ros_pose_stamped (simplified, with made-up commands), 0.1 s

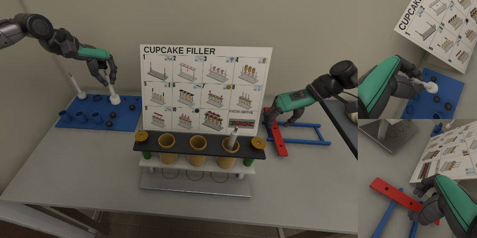R 572 -247 850, -1 0 -100, -9 100 0, 39, tips 15 20 124, 23 74 125, 7 73 126, -10 40 66, -21 40 59. L 540 337 986, 0 1 -100, -86 52 0, 4, tips 15 -38 124, 23 -56 125, 5 -58 126, -10 -43 56, -22 -42 51. Base. Head 11 43. Camera 123 16 1322, 65 14 -75, 19 -98 -2
right_pose: {position: {x: 0.5720, y: -0.2470, z: 0.8501}, orientation: {x: 0.044, y: -0.999, z: 0.001, w: 0.003}}
right_gripper: {position: 0.0386}
right_thumb: {thumb_x: 0.0153, thumb_y: 0.0199, thumb_z: 0.1242}
right_index: {index_x: 0.0234, index_y: 0.0735, index_z: 0.1249}
right_middle: {middle_x: 0.0065, middle_y: 0.0734, middle_z: 0.1255}
right_ring: {ring_x: -0.0098, ring_y: 0.0398, ring_z: 0.0661}
right_little: {little_x: -0.0215, little_y: 0.0395, little_z: 0.0592}
left_pose: {position: {x: 0.5400, y: 0.3374, z: 0.9864}, orientation: {x: -0.491, y: 0.871, z: 0.002, w: 0.004}}
left_gripper: {position: 0.0039}
left_thumb: {thumb_x: 0.0154, thumb_y: -0.0377, thumb_z: 0.1244}
left_index: {index_x: 0.0235, index_y: -0.0556, index_z: 0.1251}
left_middle: {middle_x: 0.0052, middle_y: -0.0575, middle_z: 0.1255}
left_ring: {ring_x: -0.0104, ring_y: -0.0425, ring_z: 0.0561}
left_little: {little_x: -0.0219, little_y: -0.0418, little_z: 0.0511}
base: {forward: 0.0000, left: 0.0000, turn_left: 0.000}
head: {pan: 0.187, tilt: 0.746}

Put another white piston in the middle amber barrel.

right_pose: {position: {x: 0.5721, y: -0.2472, z: 0.8503}, orientation: {x: 0.044, y: -0.999, z: 0.001, w: 0.004}}
right_gripper: {position: 0.0384}
right_thumb: {thumb_x: 0.0153, thumb_y: 0.0197, thumb_z: 0.1243}
right_index: {index_x: 0.0235, index_y: 0.0739, index_z: 0.1248}
right_middle: {middle_x: 0.0065, middle_y: 0.0733, middle_z: 0.1255}
right_ring: {ring_x: -0.0099, ring_y: 0.0398, ring_z: 0.0661}
right_little: {little_x: -0.0212, little_y: 0.0395, little_z: 0.0589}
left_pose: {position: {x: 0.5128, y: 0.2883, z: 1.0050}, orientation: {x: -0.433, y: 0.901, z: -0.001, w: -0.002}}
left_gripper: {position: 0.0000}
left_thumb: {thumb_x: 0.0157, thumb_y: -0.0546, thumb_z: 0.1184}
left_index: {index_x: 0.0219, index_y: -0.0482, index_z: 0.1222}
left_middle: {middle_x: 0.0052, middle_y: -0.0479, middle_z: 0.1209}
left_ring: {ring_x: -0.0107, ring_y: -0.0425, ring_z: 0.0563}
left_little: {little_x: -0.0211, little_y: -0.0409, little_z: 0.0517}
base: {forward: 0.0000, left: 0.0001, turn_left: 0.000}
